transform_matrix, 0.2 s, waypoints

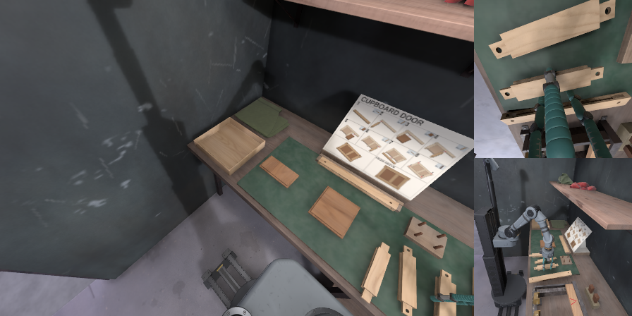R 438 -285 863, 0 -1 -100, 78 63 -1, 59. Base. Camera -7 221 1591, 43 43 -80, 71 -71 0
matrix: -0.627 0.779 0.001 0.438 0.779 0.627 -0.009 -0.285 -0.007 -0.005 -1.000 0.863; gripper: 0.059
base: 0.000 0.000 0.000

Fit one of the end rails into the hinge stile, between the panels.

matrix: -0.564 0.826 0.000 0.440 0.826 0.564 -0.009 -0.271 -0.007 -0.005 -1.000 0.886; gripper: 0.049
